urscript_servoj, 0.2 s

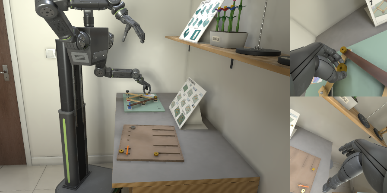R joints -2 123 23 116 -74 62 -141, 454 -305 582, 0 0 -100, 100 0 0, 81, tips 13 -10 103, 18 89 104, 3 90 105, -11 90 102, -24 88 86. L joints -27 18 22 111 7 -56 37, 336 445 90, 6 -3 -100, -74 -68 -2, 17, tips 12 -24 105, 20 -54 106, 5 -53 105, -9 -36 47, -19 -36 43. Torso joints 915. Base. Camera 814 -1383 657, -25 92 -30, 96 27 3
servoj([-0.0289, 2.1392, 0.4081, 2.0259, -1.2950, 1.0882, -2.4538]) # right
rq_move(0) # right
set_thumb([0.013, -0.010, 0.103]) # right
set_index([0.018, 0.089, 0.104]) # right
set_middle([0.003, 0.090, 0.105]) # right
set_ring([-0.011, 0.090, 0.102]) # right
set_little([-0.024, 0.088, 0.086]) # right
servoj([-0.4744, 0.3214, 0.3877, 1.9428, 0.1230, -0.9854, 0.6401]) # left
rq_move(201) # left
set_thumb([0.012, -0.024, 0.105]) # left
set_index([0.020, -0.054, 0.106]) # left
set_middle([0.005, -0.053, 0.105]) # left
set_ring([-0.009, -0.036, 0.047]) # left
set_little([-0.019, -0.036, 0.043]) # left
set_torso([0.915])
set_base([0.000, 0.000, 0.0000])

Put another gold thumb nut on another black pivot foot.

servoj([-0.0255, 2.1352, 0.4058, 2.0269, -1.2966, 1.0892, -2.4550]) # right
servoj([-0.4750, 0.3200, 0.3873, 1.9458, 0.1199, -0.9870, 0.6409]) # left
rq_move(248) # left
set_thumb([0.014, -0.039, 0.101]) # left
set_index([0.018, -0.044, 0.103]) # left
set_middle([0.005, -0.049, 0.103]) # left
set_little([-0.018, -0.035, 0.043]) # left
set_base([0.002, 0.017, 0.0868])
